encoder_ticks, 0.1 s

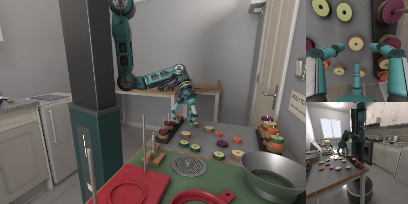R joints 52 -6 113 -35 -87 -122, 210 -270 943, -1 1 -100, 42 91 1, 64, tips 0 -40 152, 35 20 152, -35 20 153. Torso joints 840. Base. Camera -469 -625 1231, 75 62 -25, 64 -77 -2
2642,1985,3329,1653,1056,658,64,0,-40,152,35,20,152,-35,20,153,840,0,0,2048

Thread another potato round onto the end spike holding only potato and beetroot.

2643,1980,3241,1645,1137,715,65,0,-40,152,35,20,152,-35,20,153,840,0,0,2048
